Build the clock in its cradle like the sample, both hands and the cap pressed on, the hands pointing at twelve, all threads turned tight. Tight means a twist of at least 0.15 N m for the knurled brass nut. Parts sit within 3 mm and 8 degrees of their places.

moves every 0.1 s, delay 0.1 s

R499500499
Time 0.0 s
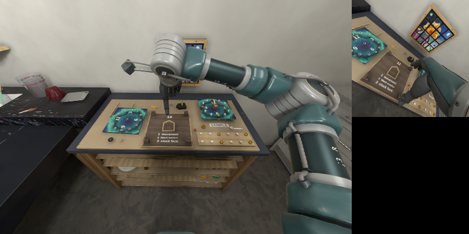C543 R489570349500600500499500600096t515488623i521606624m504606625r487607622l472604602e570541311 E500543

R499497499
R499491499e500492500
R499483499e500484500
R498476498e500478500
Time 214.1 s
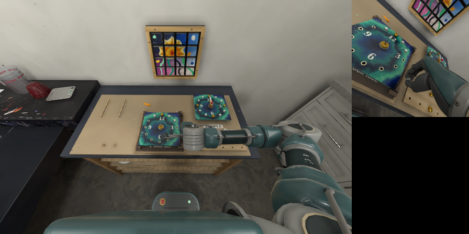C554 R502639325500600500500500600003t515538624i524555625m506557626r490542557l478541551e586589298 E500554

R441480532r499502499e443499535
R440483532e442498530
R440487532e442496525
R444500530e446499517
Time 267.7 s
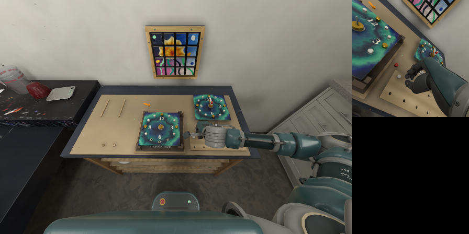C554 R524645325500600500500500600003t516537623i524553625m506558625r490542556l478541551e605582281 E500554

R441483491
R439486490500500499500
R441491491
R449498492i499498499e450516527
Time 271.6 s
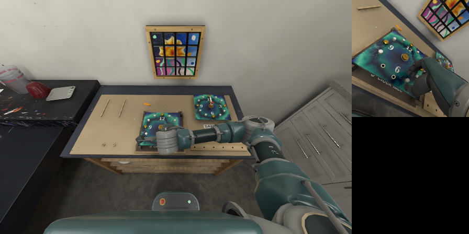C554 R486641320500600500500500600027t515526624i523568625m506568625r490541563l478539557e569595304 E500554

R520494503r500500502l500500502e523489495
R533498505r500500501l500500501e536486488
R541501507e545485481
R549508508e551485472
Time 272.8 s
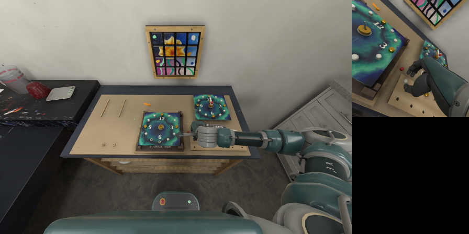C554 R522648327501600500500500600027t515526624i524568625m506568625r490540566l479539559e603583284 E500554

hold
hold
R500506499t500504500i500496500m500496500
R500511498
R499513498t500502500i500501500m500499500
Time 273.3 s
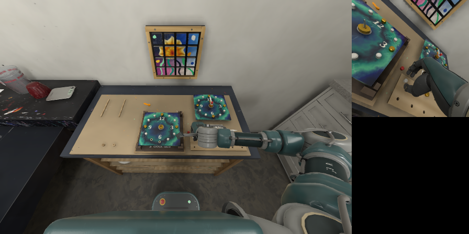C554 R523650327501600500500500600023t515528624i524566625m506566625r490540566l479539559e603584283 E500554

R499510499t501507499i500498500m500497499r500500499l500500499
R499506499t500501500i500499500m500499500r499500500l501500500
Rt500505499i500496500m500496499r500500499l500500499
Rt499497500i500499500m500501500r500500501l500500501
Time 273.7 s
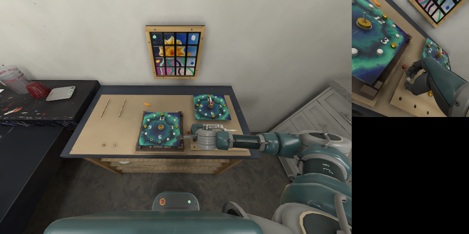C554 R523653327501600500500500600016t515533624i524565625m506562625r490540565l479539559e602586283 E500554

hold
Rt500497501m500502501
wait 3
Rt500502500i500498500m500497500
Rt500505500i500496500m500495500
R499500499i500496500m500494500
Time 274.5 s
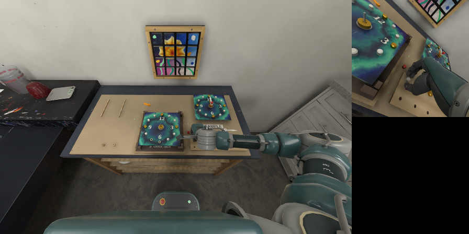C554 R523653327501600500500500600019t515530624i524564625m506564626r490540566l478539560e602586283 E500554

Rt500505500i500495500m500494500
Rt500506500i500495500m500494500
Rt500506500i500495500m500494500
Rt500508499i500495500m500500499
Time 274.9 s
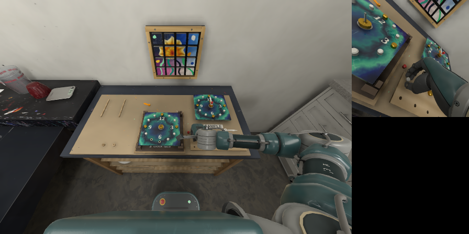C554 R523653327500600500500500600010t515533625i524558625m507557626r490540566l478539560e602586283 E500554

Rt500505499i500499500m500498499
Rt501512497i499497499m499495498r500500499l501500499
Rt502517494i498494497m499491497r500500497l501500497
Rt502521492i498492496m499490495
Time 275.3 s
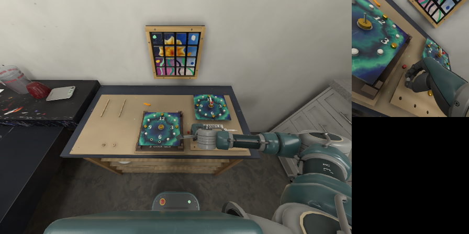C554 R523653327500600500500500600006t515534626i524556626m506556626r490540566l479539560e602586283 E500554

Rr500500497l501500497
Ri498490497m500491496r500500497l501500497
Ri498489496r500500497
Rt501518494r500500497l500500498
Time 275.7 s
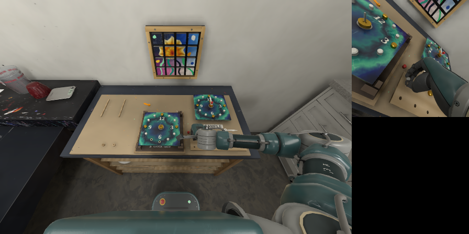C554 R523653327501600500500500600003t515537624i524557625m506554625r490540562l479539556e602586283 E500554

hold
Rr500501497l500500498
hold
hold
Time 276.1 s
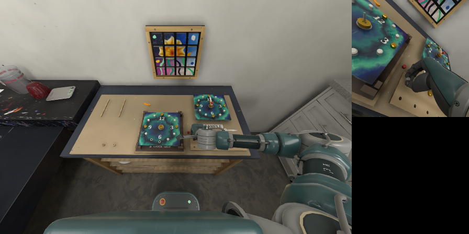C554 R523653327501600500500500600003t515537625i524556625m506554625r490540559l479539553e602586283 E500554

R499498499r500501498l500501499
R499495499
R498490500
R497487499r499501499l500501499
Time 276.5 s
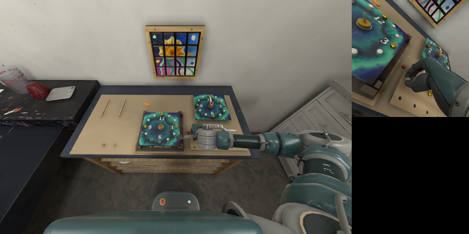C554 R523653327501600500500500600003t515537625i524556625m507554625r490541557l479540552e602585283 E500554

R491487498
R483487497
R472483496e482502521
R464479496e475503527
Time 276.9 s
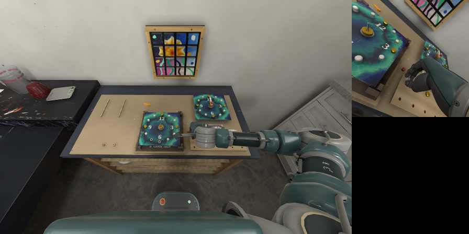C554 R518647326500600500500500600003t515537625i524556625m507554626r490542556l478541551e598585288 E500554

R454478495e463507533
R446479493e452511535
R439484492e442513535
R436490492e436514531
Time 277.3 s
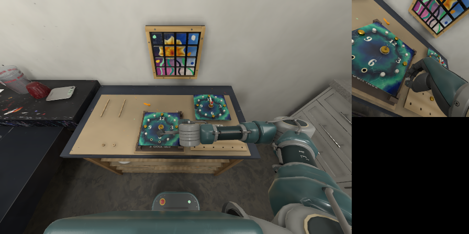C554 R502639324500600500500500600003t515537625i524556625m507554626r490542556l478541551e585588298 E500554

R437499492e437515523
R443505493e442514515
R452509494e452511508
R462509494e462509504
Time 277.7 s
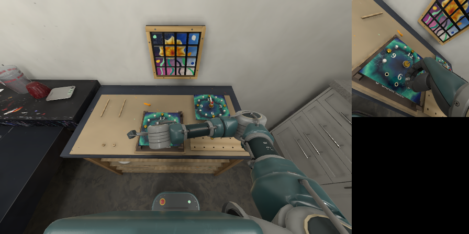C554 R477637321501600500500500600003t515537625i524556625m507554626r490542556l478541551e560594308 E500554

R472507496e473506501
R481505497
R490502498
hold
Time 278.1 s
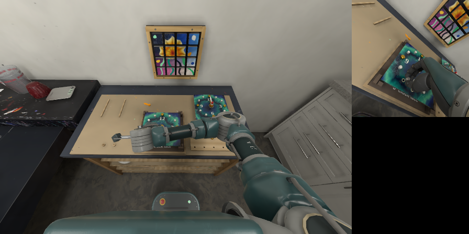C554 R465641320501600500500500600003t515537625i524556625m507554626r490542556l478541551e547597309 E500554

hold
hold
hold
hold
